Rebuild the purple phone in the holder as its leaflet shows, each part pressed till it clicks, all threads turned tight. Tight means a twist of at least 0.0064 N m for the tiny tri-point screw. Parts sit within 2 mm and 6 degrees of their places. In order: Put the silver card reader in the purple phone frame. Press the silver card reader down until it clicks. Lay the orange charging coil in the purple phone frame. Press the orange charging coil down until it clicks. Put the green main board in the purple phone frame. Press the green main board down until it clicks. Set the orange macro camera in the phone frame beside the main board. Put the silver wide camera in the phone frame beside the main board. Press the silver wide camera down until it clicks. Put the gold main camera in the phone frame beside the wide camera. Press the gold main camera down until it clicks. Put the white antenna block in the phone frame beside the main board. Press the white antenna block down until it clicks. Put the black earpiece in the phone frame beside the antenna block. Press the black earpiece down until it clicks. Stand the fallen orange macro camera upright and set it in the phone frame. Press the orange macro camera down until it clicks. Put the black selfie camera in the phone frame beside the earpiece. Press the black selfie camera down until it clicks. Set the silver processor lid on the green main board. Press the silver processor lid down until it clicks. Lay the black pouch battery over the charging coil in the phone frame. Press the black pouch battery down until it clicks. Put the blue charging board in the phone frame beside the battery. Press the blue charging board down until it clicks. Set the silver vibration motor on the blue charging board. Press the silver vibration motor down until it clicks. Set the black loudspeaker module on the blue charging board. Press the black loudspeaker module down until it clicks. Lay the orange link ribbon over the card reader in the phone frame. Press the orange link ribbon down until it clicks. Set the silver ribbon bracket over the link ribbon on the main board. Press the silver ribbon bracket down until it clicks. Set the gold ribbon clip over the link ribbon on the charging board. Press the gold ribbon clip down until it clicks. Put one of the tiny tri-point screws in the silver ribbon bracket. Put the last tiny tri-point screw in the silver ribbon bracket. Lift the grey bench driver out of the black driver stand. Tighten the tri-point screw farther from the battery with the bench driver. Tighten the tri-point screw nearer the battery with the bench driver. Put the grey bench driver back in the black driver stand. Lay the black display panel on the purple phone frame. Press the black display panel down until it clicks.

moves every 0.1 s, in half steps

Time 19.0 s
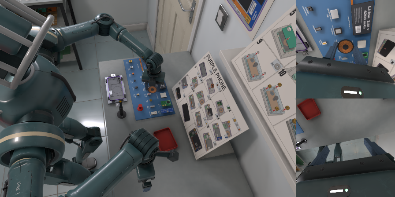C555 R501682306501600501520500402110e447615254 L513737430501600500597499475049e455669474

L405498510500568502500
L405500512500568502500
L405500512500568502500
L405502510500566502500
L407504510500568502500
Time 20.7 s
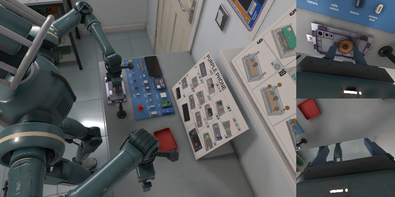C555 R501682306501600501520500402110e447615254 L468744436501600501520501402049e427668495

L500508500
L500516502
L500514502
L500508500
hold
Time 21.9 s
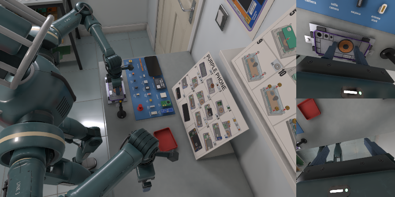C555 R500682306501600501520500402110e447615254 L468746436501600501520500402054e427669495

L500488498
L500490500
L500496502500500500480
L500502500
L500504500500500500463
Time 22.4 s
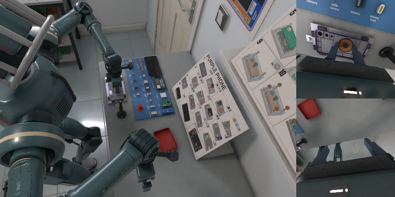C555 R501682306501600501520500402110e447615254 L468745436501600501520501402038e427669495

L500506500
L500506500
L500512500
L500516500
L500522500e504502500
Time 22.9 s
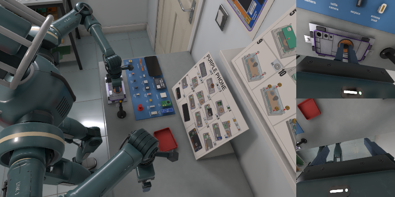C555 R500682306501600501520500402110e447615254 L468746436501600501520500402014e427669495

L500530500
hold
L498530502
hold
hold
L500522500
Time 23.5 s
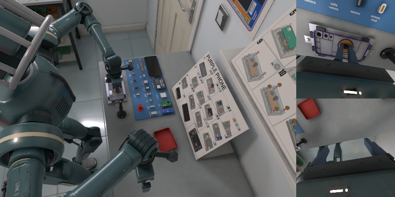C555 R500682306501600501520501402110e447615254 L468746436501600501520500402014e427669495

L500510500
L506488499
L517466494500500500504
L543454485
L566460479500502500505
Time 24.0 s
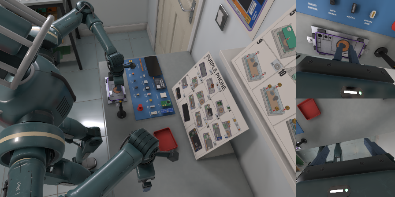C555 R501682306501600501520500402110e447615254 L471742435501600501520500402018e430667494

L588476473
L597488468500500500505
L601496465e573498448
L603500467500500498505e570498442
L601500467
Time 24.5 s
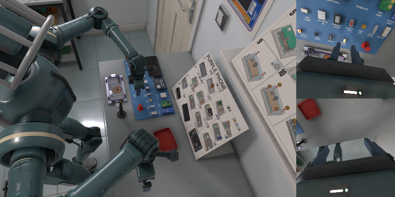C555 R501682306501600501520500402110e447615254 L498737426500600501519501402033e450666481

L603500467500500498504
L601502467
L601502467
L593504470
L578506476500500498500
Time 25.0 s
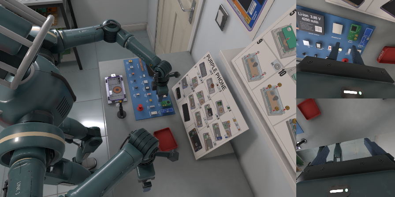C555 R501682306501600500520500402110e447615254 L523737417500600500519500402037e465668459

L555510484
L529514493
L512512499
L504510502
hold
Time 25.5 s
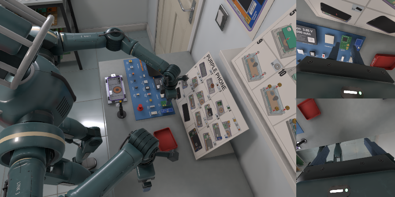C555 R501682306501600501520500402110e447615254 L534740414501600500520500402037e469670450

hold
hold
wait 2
L498510500
L498518500
L500524500500500502500
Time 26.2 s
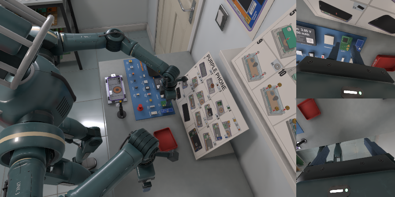C555 R501682306501600501520500402110e447615254 L533742414501600500520500402037e469672450

L500524500
L498520498
L500514500
L500508500
hold
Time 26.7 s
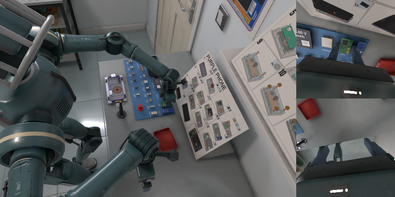C555 R501682306501600501520500402110e447615254 L533747414500600500519500402037e469674448

hold
L500500500500500500494
hold
hold
hold
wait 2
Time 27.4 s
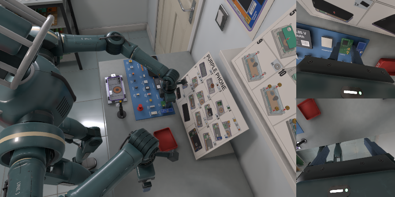C555 R501682306501600501520500402110e447615254 L533747414500600500519500402033e469674448

L500492500
L498484502
L489472507
L473466513
L450468523
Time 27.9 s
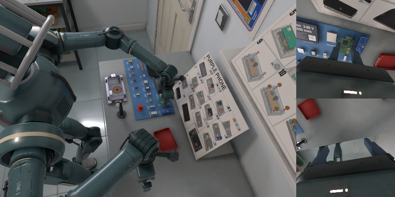C555 R501682306501600501520500402110e447615254 L529740416500600500519500402033e467671453

L429474534
L414484541
L406492544
L404498546
L404500546
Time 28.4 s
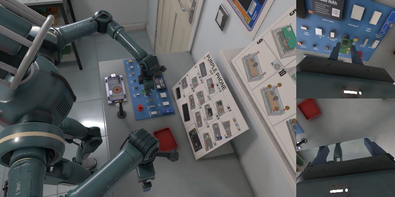C555 R501682306501600501520501402110e447615254 L505737428501600500519500402033e453667477

L404500544
L404502544
L404502546
L404502544
L406504544
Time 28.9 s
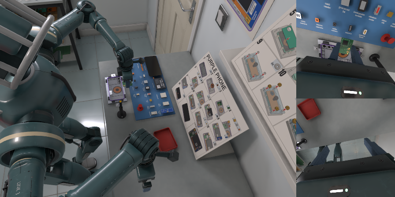C555 R501682306501600501520501402110e447615254 L479737440501600500519500402033e432665493

L408510544e411490538
L418516539500498500500
L431520531
L452522523
L477520512
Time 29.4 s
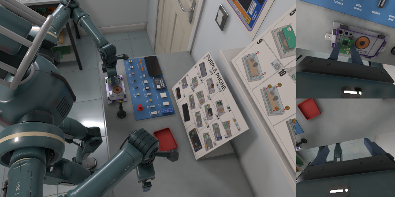C555 R500682306501600501520500402110e447615254 L461742449501600500520500402033e411664501

L492516505
L498510500
L500504500
hold
hold
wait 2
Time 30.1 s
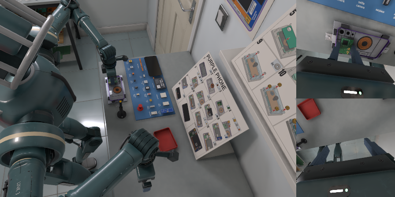C555 R501682306501600501520500402110e447615254 L460744450501600500520500402033e410665501

L500506500
L500512502500500502500
L500512502
L500508500
hold
